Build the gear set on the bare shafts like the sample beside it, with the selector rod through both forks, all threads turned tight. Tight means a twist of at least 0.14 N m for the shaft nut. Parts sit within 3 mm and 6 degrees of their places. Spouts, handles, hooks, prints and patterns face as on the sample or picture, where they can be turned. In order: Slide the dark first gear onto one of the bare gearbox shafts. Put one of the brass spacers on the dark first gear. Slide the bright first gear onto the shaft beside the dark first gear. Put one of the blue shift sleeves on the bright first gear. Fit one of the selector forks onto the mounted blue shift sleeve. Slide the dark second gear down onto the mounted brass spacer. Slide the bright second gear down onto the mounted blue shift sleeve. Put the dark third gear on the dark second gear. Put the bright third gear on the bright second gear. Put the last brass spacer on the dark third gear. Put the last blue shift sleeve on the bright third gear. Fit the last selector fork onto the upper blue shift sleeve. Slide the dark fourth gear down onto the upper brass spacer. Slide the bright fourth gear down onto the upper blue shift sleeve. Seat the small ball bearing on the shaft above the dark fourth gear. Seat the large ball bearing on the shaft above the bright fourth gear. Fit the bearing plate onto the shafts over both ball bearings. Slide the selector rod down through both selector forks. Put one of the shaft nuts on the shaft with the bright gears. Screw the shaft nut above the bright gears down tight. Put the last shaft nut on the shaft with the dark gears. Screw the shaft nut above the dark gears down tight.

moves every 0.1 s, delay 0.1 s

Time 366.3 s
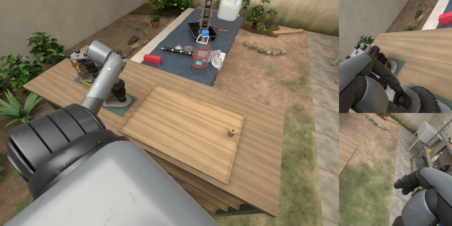C554 R642598246499600500568501573096t517487622i529606623m506607625r482607621e585501164 L424626402500600502550502414011t516474624i525439624m506455563r486457557e420606295 E543554

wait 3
L499501502
hold
Lt503482495i499514495
L500502501
hold
L500503501
L499502502
L500501502
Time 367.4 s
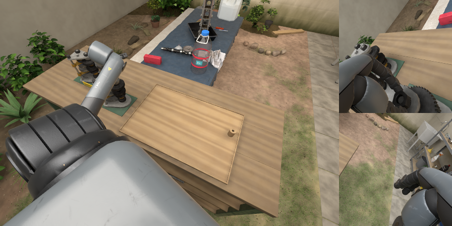C554 R642598246499600500568501573096t517487622i529606623m506607625r482607621e585501164 L424626402500600502550502414011t516475624i525439624m506455563r486457557e420606295 E543554

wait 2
L500502501
hold
L500503501
L501502502
L500501502
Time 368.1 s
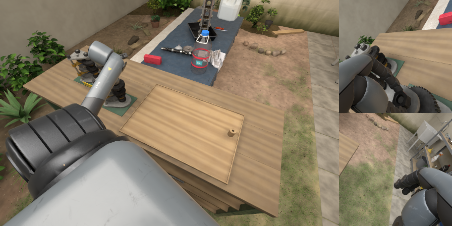C554 R642598246499600500568501573096t517487622i529606623m506607625r482607621e585501164 L425626402500600502551502414011t515474624i525439624m506455563r486457557e420606295 E543554

hold
L500502501
hold
L500503501
hold
L501502502
L501501502
L500501501
